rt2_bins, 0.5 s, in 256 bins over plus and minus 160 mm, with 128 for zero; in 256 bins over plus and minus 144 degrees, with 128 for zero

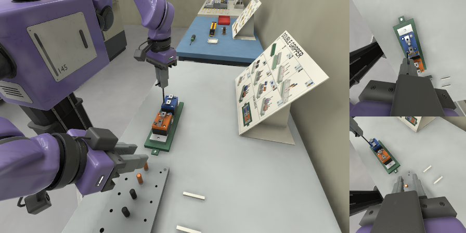R 449 -249 187, 33 63 -71, 88 -47 -1, 26. L 403 63 168, 1 2 -100, 88 -47 0, 4. Base. Camera 580 -408 471, -20 71 -68, 96 27 0

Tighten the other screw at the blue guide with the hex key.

0 128 128 128 128 128 128 183 128 128 123 128 128 128 255 128 128 128
